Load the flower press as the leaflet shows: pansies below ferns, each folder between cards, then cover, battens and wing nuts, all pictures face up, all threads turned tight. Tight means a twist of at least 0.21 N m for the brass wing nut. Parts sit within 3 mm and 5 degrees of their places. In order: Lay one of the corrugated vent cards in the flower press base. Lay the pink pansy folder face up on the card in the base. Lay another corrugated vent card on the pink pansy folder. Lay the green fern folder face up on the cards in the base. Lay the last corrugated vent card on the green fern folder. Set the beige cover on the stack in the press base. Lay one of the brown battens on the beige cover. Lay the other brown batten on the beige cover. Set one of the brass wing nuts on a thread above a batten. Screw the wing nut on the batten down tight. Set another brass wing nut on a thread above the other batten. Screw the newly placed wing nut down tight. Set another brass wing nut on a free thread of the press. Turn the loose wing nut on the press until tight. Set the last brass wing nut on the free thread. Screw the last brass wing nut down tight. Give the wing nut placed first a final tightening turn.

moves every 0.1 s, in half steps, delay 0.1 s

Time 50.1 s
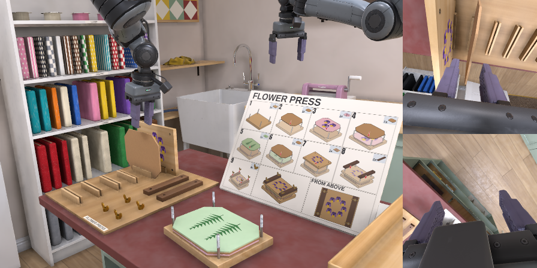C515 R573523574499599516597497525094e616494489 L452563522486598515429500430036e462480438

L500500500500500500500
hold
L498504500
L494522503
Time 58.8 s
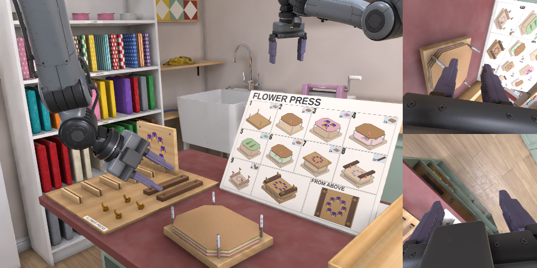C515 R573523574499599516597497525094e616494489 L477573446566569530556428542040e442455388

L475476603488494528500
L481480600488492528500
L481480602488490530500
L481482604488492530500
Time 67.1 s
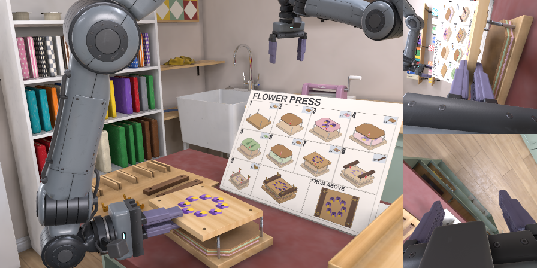C515 R573523574499599516597497525094e616494489 L487584414590502543498600499011e465497386

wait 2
L502500502
L507500503
L509498507
L509498507
L509500507
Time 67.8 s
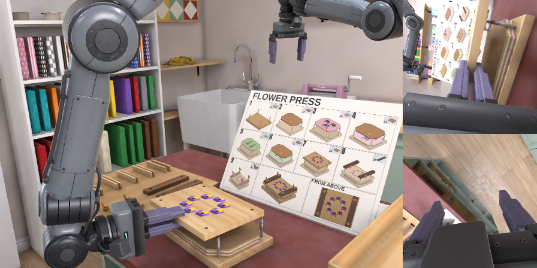C515 R573523574499599516597497525094e616494489 L489584415590502543498600499011e465496386

L509500505
L509500507
L509498507
L511498506500500498500
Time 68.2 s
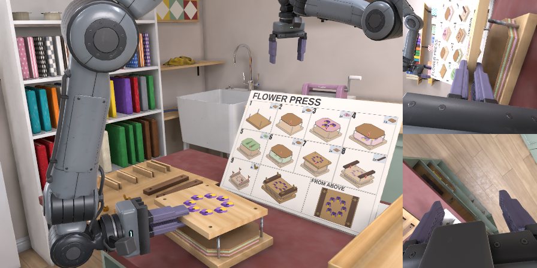C515 R573523574499599516597497525094e616494489 L490584416590502543498600499011e465496386

L509500505
L509500505
L509500507
L507502505
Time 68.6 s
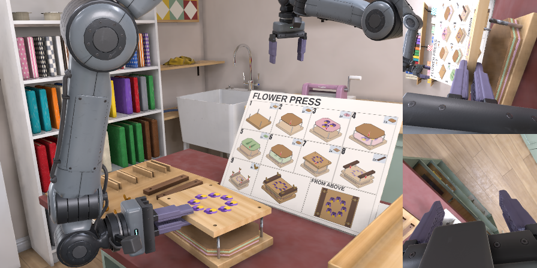C515 R573523574499599516597497525094e616494489 L493584417590502543499600499011e465496386

L505506503
L502508502
L502510502
L500510500
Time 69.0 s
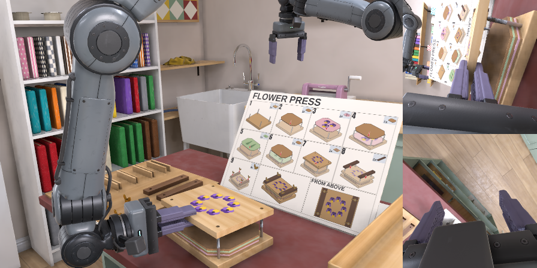C515 R573523574499599516597497525094e616494489 L494586418590502543499600499011e466497387

L502508500
L500504500
hold
hold
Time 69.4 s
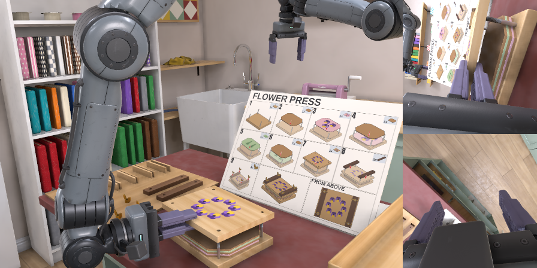C515 R573523574499599516597497525094e616494489 L494588418590502543499600499011e468500388

hold
L500506500500500500500
L500514500498500502500
L502516500498500502500
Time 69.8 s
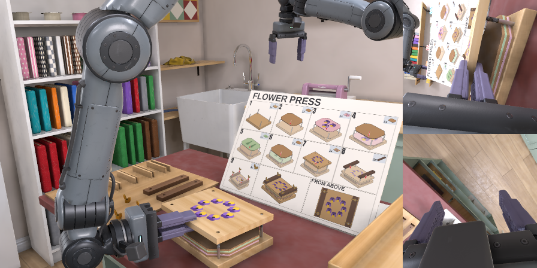C515 R573523574499599516597497525094e616494489 L494589418590503543498600498011e469500389

L500514500497500505510
L500508500498500502506
hold
hold
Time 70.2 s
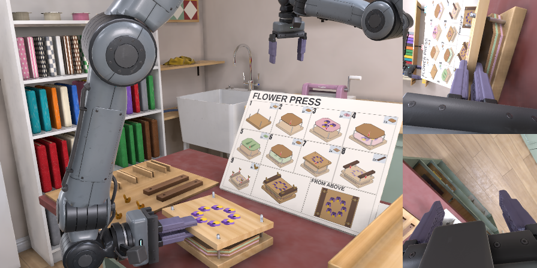C515 R573523574499599516597497525094e616493489 L494592418590506543495600496011e470502390

hold
L500500500
hold
hold
L489500492495500507500
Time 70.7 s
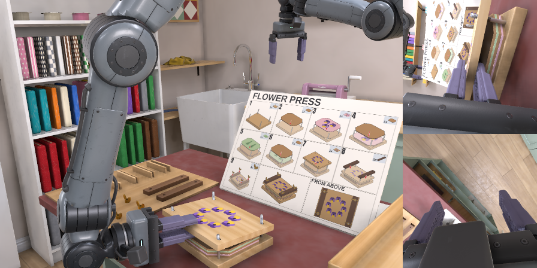C515 R573523574499599516597497525094e616494489 L494591418590505543496600497017e471502390

L479498483490500514526
L470498478486500516500
L471496480489502518500
L474486490495510521500
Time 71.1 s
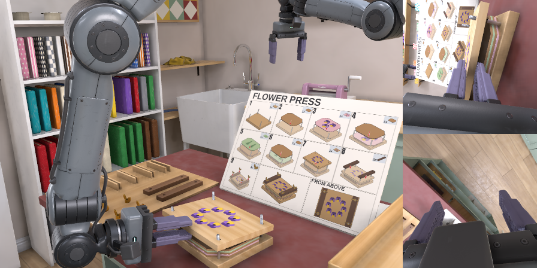C515 R573523574499599516597497525094e616494489 L490591415589515543488599490017e465496386

L472474502502520528500
L467472521507530535500
L463476534509536543500
L463482550509536547500
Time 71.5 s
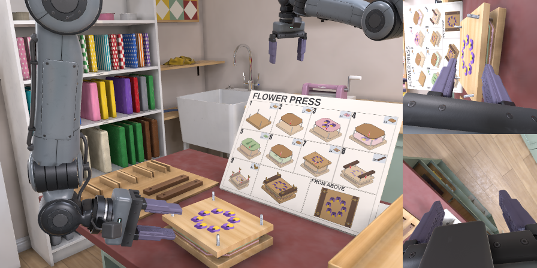C515 R573523574499599516597497525094e616494489 L484587416589534530466594494043e452480387

L467486560509536549500
L477492574509538549500
L482498584509538549500e485460545
L490500593509536547500
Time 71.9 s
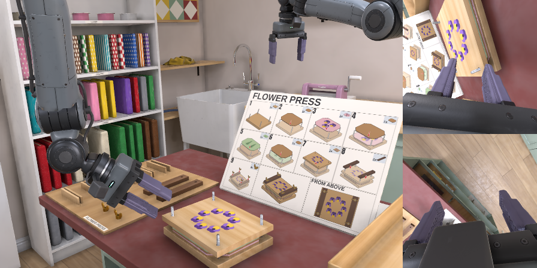C515 R573523574499599516597497525094e616494489 L477584431573568509432571517043e444463398

L495502598509532547500
L503506599509530545500
L507506600509530543500
L513508599508528539500
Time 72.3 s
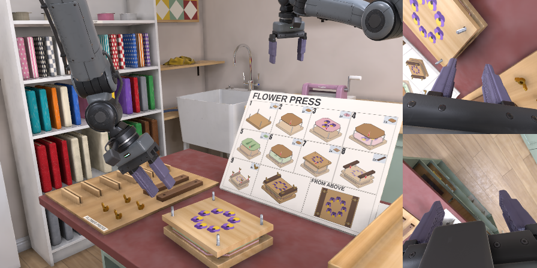C515 R573523574499599516597497525094e616494489 L476585450550587500420546537043e444462406

L517508599508526537500
L519512596508526537500
L520514594507526535500e536516592
L518516578506524529500
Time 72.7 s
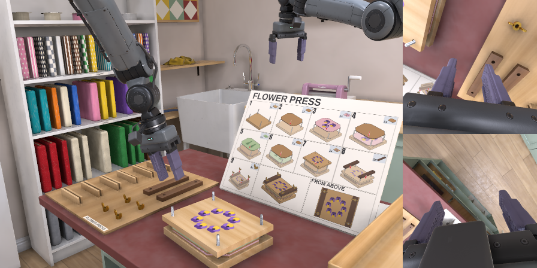C515 R573523574499599516597497525094e616494489 L479587474519598498421517559043e450467428

L513520561506522525500
L510524537503516520500
L507524521502510514500
L501514506
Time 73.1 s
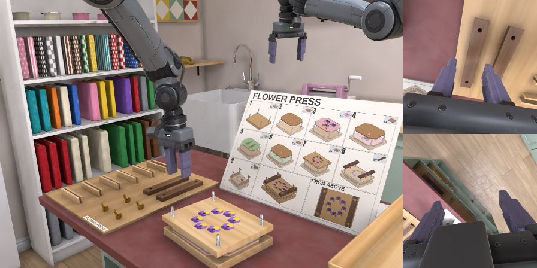C515 R573523574499599516597497525094e616494489 L482591486502600499429502570043e457470439

L500504500500502502500
hold
hold
hold
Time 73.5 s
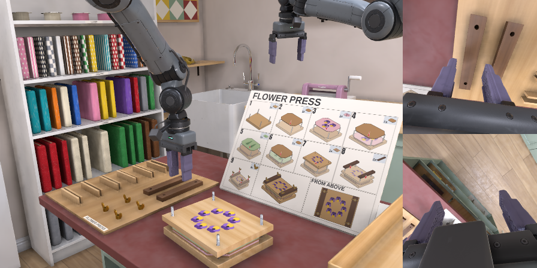C515 R573523574499599516597497525094e616494489 L482593486500600500430500571043e458471439

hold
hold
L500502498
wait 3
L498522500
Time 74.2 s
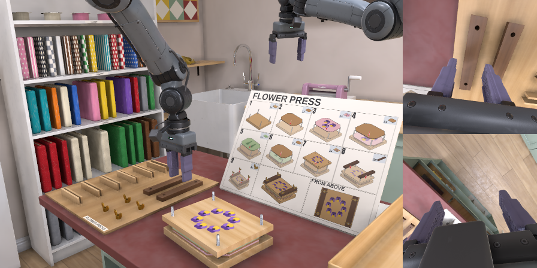C515 R573523574499599516597497525094e616494489 L482593486500600500430500571043e458471439

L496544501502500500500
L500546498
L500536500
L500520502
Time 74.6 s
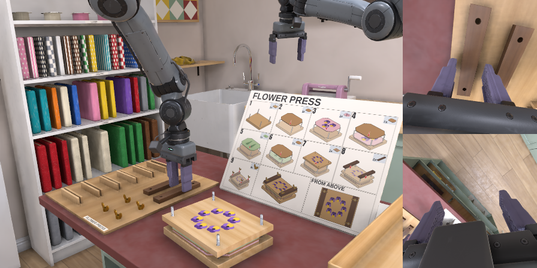C515 R573523574499599516597497525094e616494489 L482601486500600500430500571043e461475440

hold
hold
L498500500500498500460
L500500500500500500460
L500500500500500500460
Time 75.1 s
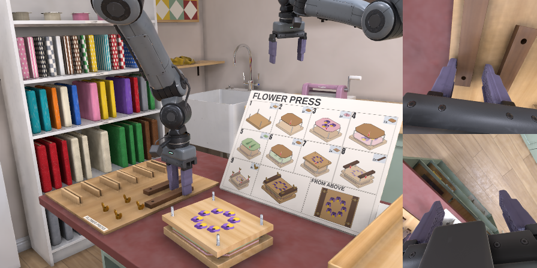C515 R573523574499599516597497525094e616494489 L482603486500600500430500571043e462477440

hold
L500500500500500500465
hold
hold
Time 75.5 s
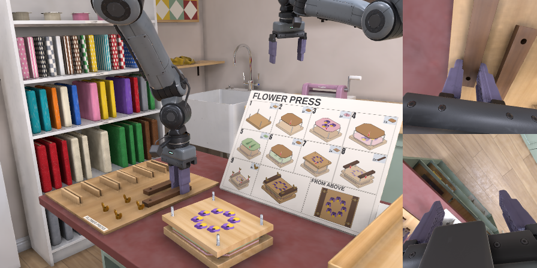C515 R573523574499599516597497525094e616494489 L482603486500600500430500571025e462477440

hold
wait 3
L500474500
L501448494
L511444464500502500500e464460473
